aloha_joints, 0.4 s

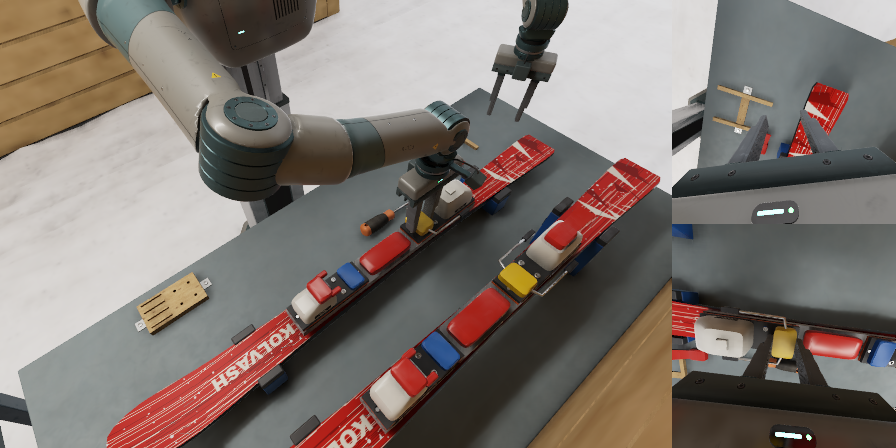R joints 84 6 -109 91 83 -70 -93, 547 65 123, 0 0 -100, 0 -100 0, 39. L joints 84 78 -108 116 78 -69 -22, 451 476 145, 0 0 -100, 89 46 0, 60. Torso joints 889. Base. Camera 833 -361 801, -48 33 -81, 62 78 -4
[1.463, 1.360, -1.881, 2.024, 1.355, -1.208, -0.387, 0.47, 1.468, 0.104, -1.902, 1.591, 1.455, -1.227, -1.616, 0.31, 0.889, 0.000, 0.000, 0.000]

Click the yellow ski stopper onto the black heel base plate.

[1.463, 1.360, -1.881, 2.024, 1.355, -1.208, -0.386, 0.47, 1.465, 0.102, -1.908, 1.591, 1.443, -1.224, -1.618, 0.23, 0.889, 0.000, 0.000, 0.000]
